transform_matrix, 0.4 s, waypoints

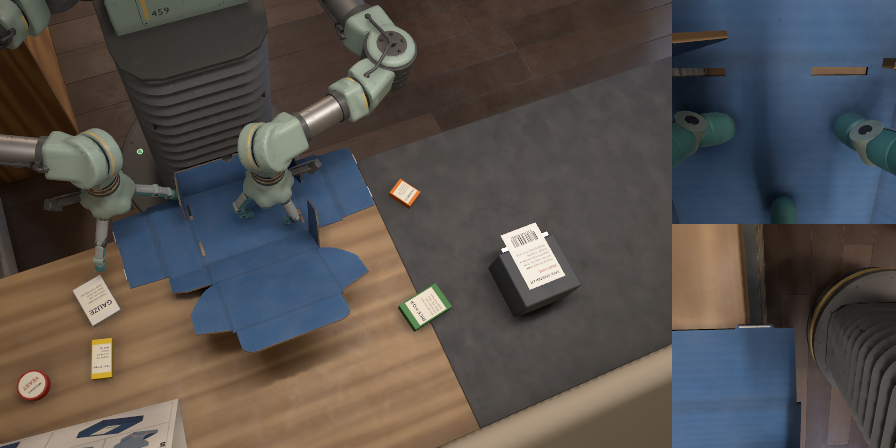R 427 -240 889, -6 -4 -100, -86 51 3, 142, tips 0 -109 127, 94 54 130, -92 54 131. L 496 35 857, 0 0 -100, 87 49 0, 69, tips 0 43 147, 37 -21 146, -36 -21 146. Base. Camera 1010 -113 2024, -34 20 -92, 37 93 6
right matrix: -0.504 -0.862 -0.061 0.427 -0.861 0.507 -0.041 -0.240 0.066 0.032 -0.997 0.889; gripper: 0.142; thumb: 0.000 -0.109 0.127; index: 0.094 0.054 0.130; middle: -0.092 0.054 0.131
left matrix: -0.491 0.871 -0.004 0.496 0.871 0.491 -0.001 0.035 0.001 -0.004 -1.000 0.857; gripper: 0.069; thumb: 0.000 0.043 0.147; index: 0.037 -0.021 0.146; middle: -0.036 -0.021 0.146
base: 0.000 0.000 0.000

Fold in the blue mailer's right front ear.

right matrix: -0.507 -0.862 -0.022 0.411 -0.861 0.507 -0.034 -0.184 0.040 0.002 -0.999 0.880; thumb: 0.000 -0.109 0.126; index: 0.096 0.055 0.128; middle: -0.098 0.056 0.126
left matrix: -0.498 0.867 -0.001 0.495 0.867 0.498 0.004 0.035 0.004 0.001 -1.000 0.843; gripper: 0.071; thumb: 0.000 0.044 0.147; index: 0.034 -0.022 0.148; middle: -0.040 -0.022 0.148
